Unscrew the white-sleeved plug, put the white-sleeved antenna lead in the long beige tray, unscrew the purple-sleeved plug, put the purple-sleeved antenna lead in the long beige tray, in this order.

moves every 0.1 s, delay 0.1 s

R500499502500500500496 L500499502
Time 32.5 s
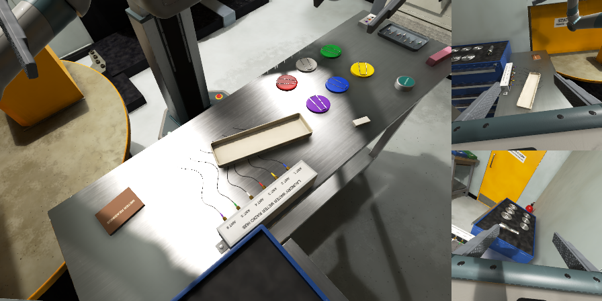C557 R424538303554528421433458439128e339589361 L554581386428538442436496577128e582610487

R503502502 L501499502
R507508503502501500491 L502499503
R514517505504501500500 L504498505
R521527507506502500489 L505498506
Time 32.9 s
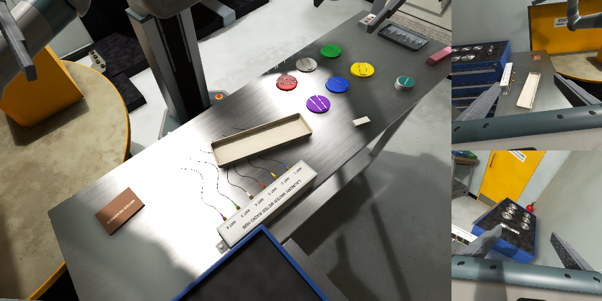C557 R426540303554529421433458439117e340589361 L555581386428539442436495577128e582610487

R529537509508502501500 L506498507
R536547510510503501489 L507498508
R541553511512503501500 L508498509
R544557512513503501489e512491489 L509497511
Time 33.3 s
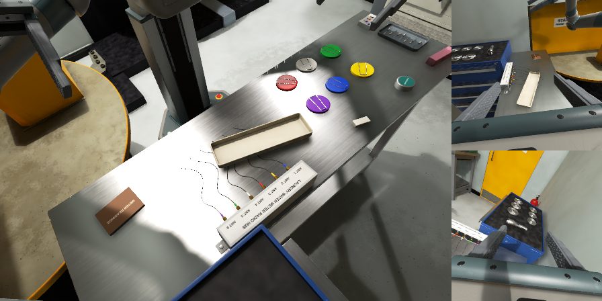C557 R436554305551537423431464437095e340586361 L557581388428539442436496577128e583609489

R544558513513503501500e524504484 L510497512
R545559513513503501489 L512497513
R545559513513503501500 L513497514
R546559513513503501489 L515496515
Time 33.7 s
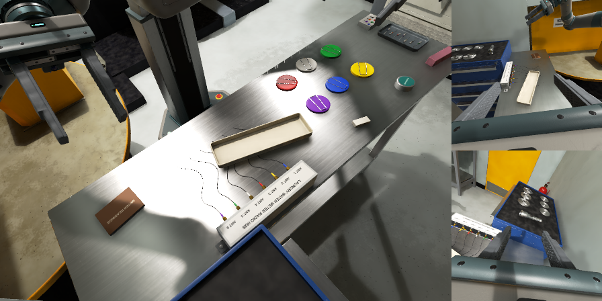C557 R450572307548548427429473435073e349589355 L561580391428539442436495577128e584608491

R546558513513503501500 L515495516
R546558513513503501489 L515495517
R546558513513504501500 L515496516
R546558513513504501489 L514496516
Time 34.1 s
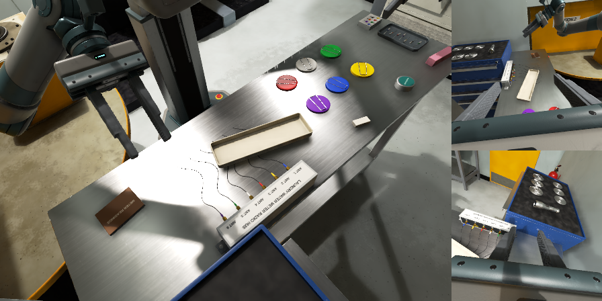C557 R464590310545558432427482435051e365601351 L565579396428539442436496577128e586607494

R546559512513504501500 L513496514
R546559512513504501489 L512496513
R545559512513503500500 L511497512
R544558512512503500492 L510497511
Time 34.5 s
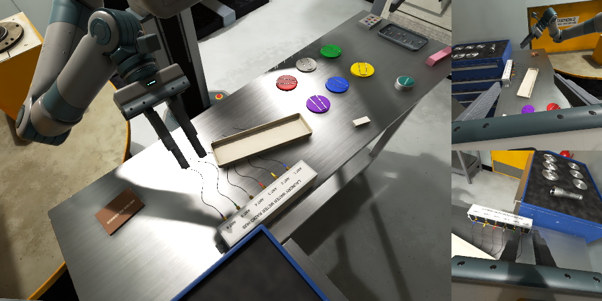C557 R478609313542567439424490436029e380612351 L569578400428538442436495577128e588606497

R542555512512503501500 L508497510
R538549511511503501497 L506497508
R531541509509503501500 L505498507
R524531507507502500500 L504498506
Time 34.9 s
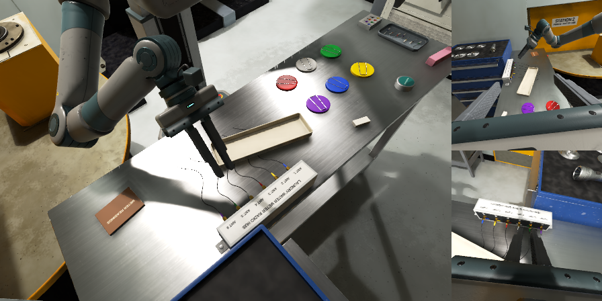C557 R491625316540575447422497438018e392620353 L572578402428538442436495577128e588605499

R516521505 L503498505
hold
hold
hold
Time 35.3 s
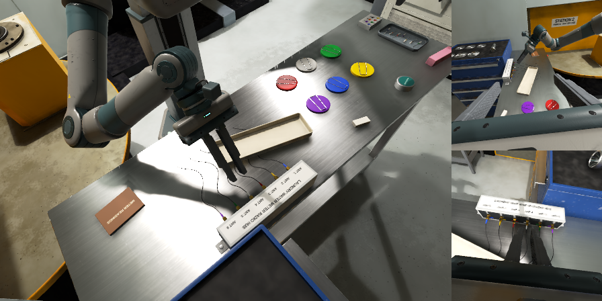C557 R495630317539576449421500439018e396623354 L573577403428538442436495577128e589605499

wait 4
R499498502 L498498501
hold
hold
R499498501
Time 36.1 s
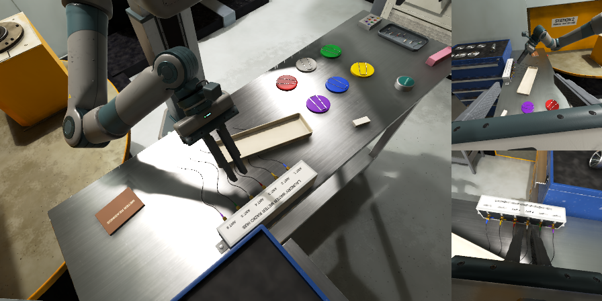C557 R495630317540576449421500438018e396623354 L573577403428538442436495577128e589605499

hold
hold
R499503496505500495500
R500508491510500488500
R501515487518501479500
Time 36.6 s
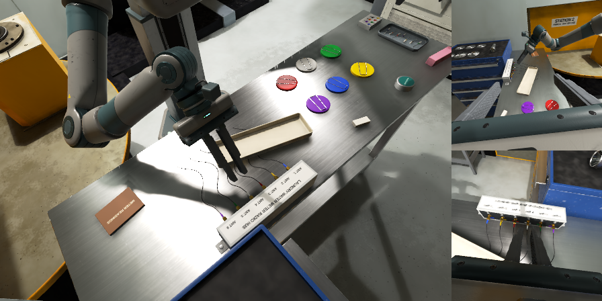C557 R495631316543577452421505439018e394624355 L573577403428538442436495577128e589605499

R503519485523500471500 L499499501
R507520485527500466500e470532529
R510520486529501463500
R512517489527501465500
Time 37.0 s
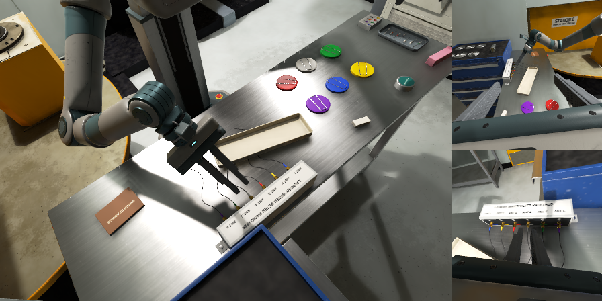C557 R497637312563571469428539443018e386629360 L573577403428538442436495577128e589605499

R513514491523502470500
R512509494516501478500
R510507497510501485500
R507504499
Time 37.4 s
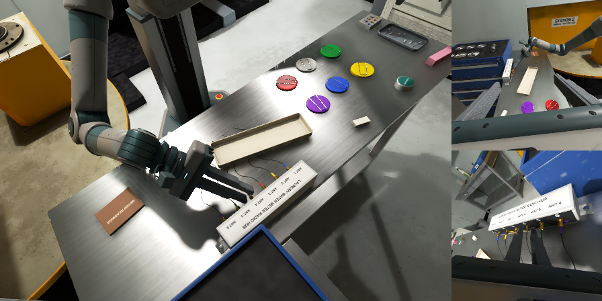C557 R501642309583553484446573458018e384640370 L573577403428539442436495577128e589605499

R505502500503500496482
R502500500501500499500
hold
hold
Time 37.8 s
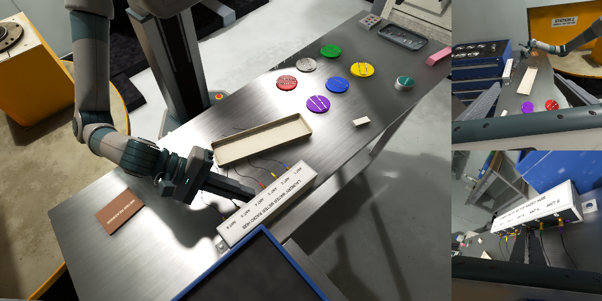C557 R502642309585550485448576460008e385641371 L573577403428538442436495577128e589605499

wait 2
R500500500497500503500
R500500500494500507500
R500501500486500518500
R500502500476500529500
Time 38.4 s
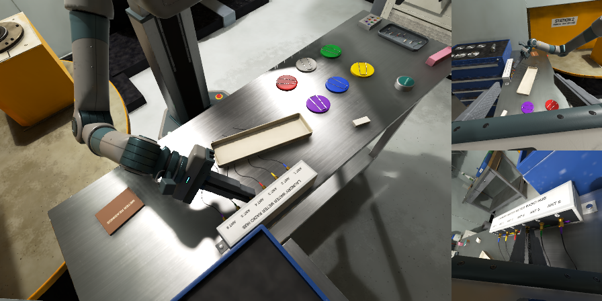C557 R502642309582555482444570457008e385639369 L573577403428539442436496577128e589605499

R499503500466500542500
R498503499459499550500 L500500501
R497502498455499556500e559469470
R497501498456499556500e565469475
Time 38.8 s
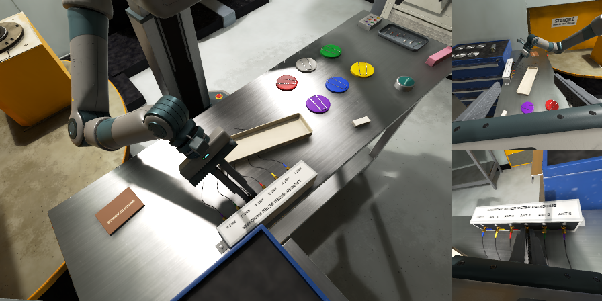C557 R501643309548575455421515440007e395629359 L573577403428539442436496577128e589605499

R498499498462499548500e554460473
R499499499471499538500e539448469
R499499500478498530500e530439467
R498499500481498526500e529438471
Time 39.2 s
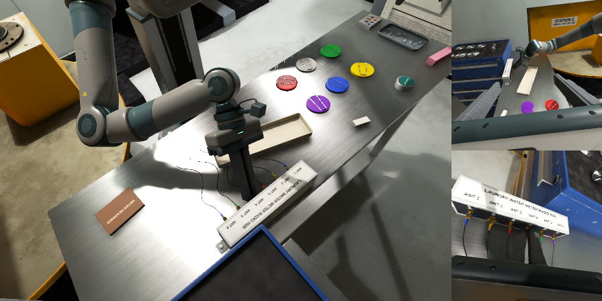C557 R501643308512569429428457446007e410616350 L573577403428538442436495577128e589605499

R498499500481499525500e534441477
R497499500480499526500e540446484
R497498500482499523500e538458491
hold
